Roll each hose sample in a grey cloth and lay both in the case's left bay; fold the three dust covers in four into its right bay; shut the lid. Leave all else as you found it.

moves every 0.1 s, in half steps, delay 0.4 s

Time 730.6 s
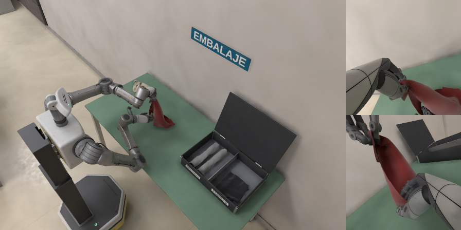C548 R462876587528550582595500468024t515531634i525572635m507569635r489569632e448878476 L473832585506598517468518407000t518453632i524440635m506442634r489446631e387810595

Rt501504500i500497500m500496500r500494500 Lt502479490
Ri500497500m500496500r500494500 Lt502479490
Rt501504500i500497500m500496500r500495500 Lt502479490
Rt501503500i500497500m500496500 Lt502479490
Rt501504500i500496500m500495500 Lt502479490
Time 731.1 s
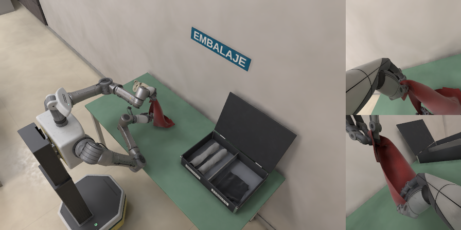C548 R462876587528550582595500468014t516535634i525567635m507563635r489560632e448878476 L473832585506598517468518407000t518453632i524440635m506442634r489446631e387810595

Rm500495500 Lt502479490
Rt501503500i500496500 Lt502479490
Rt501503500i500496500m500496500r500498500 Lt502479490
Rt501504500i500496500m500495500r500496500 Lt502479490
Ri499495500 Lt502479490
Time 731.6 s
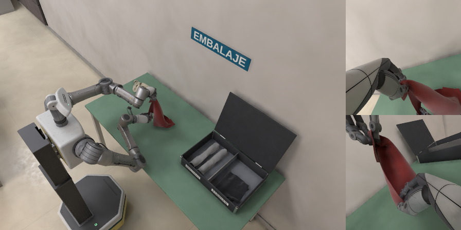C548 R462876587528550582595500468003t517541634i525562635m507556635r489555632e448878476 L473832585506598517468518407000t518453632i524440635m506442634r489446631e387810595

Rt501506500i499495500 Lt502479490
Rt500502500i499494500 Lt502479490
Ri500493499 Lt502479490
Rt501510497i499494498m499496498 Lt502479490
Rt503522492i498490495m499493496 Lt502479490
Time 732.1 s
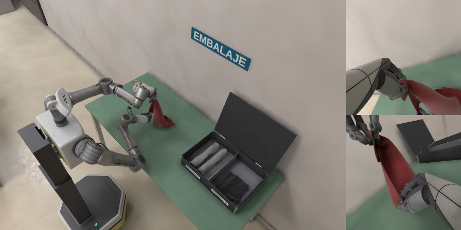C548 R462876587528550582595500468000t517540635i525559636m507554637r489552632e448878476 L473832585506598517468518407000t518453632i524440635m506442634r489446631e387810595

Rt504533487i496486493m499490494 Lt502479490
Rt505536485i496485493m499489494 Lt502479490
Rt505536485i496486493 Lt502479490
Rt505537484i496486493 Lt502479490
Rt505536485 Lt502479490
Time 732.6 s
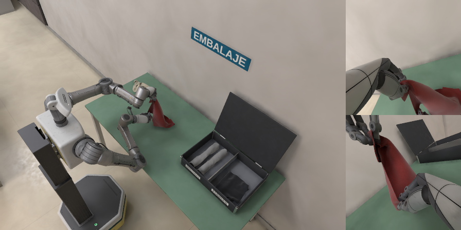C548 R462876587528550582595500468000t517539636i525553635m507554637r489551632e448878476 L473832585506598517468518407000t518453632i524440635m506442634r489446631e387810595

Rt504533485i500480491 Lt502479490
Rt504533485 Lt502479490
Rt504533485 Lt502479490
Rt504532485i497482492 Lt502479490
Rt504532486i496484493 Lt502479490
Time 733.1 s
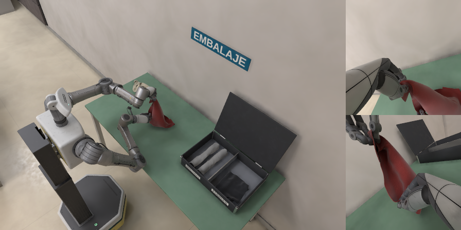C548 R462876587528550582595500468000t517543635i520558636m506552636r489551632e448878476 L473832585506598517468518407000t518453632i524440635m506442634r489446631e387810595

Rt504531486 Lt502479490
Rt504531486i498482492 Lt502479490
Rt504531486 Lt502479490
Rt504531486 Lt502479490
Rt504530486 Lt502479490
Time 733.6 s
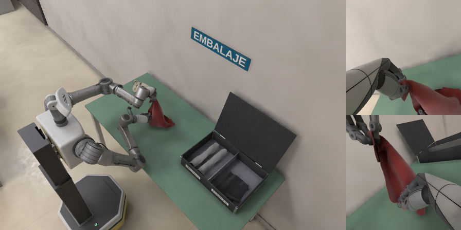C548 R462876587528550582595500468000t518545635i520557636m506552636r489551632e448878476 L473832585506598517468518407000t518453632i524440635m506442634r489446631e387810595

Rt504530486 Lt502479490
Rt504530486i496482492 Lt502479490
Rt504530486 Lt502479490
Rt504530486 Lt502479490
R498494497t504529486 Lt502479490
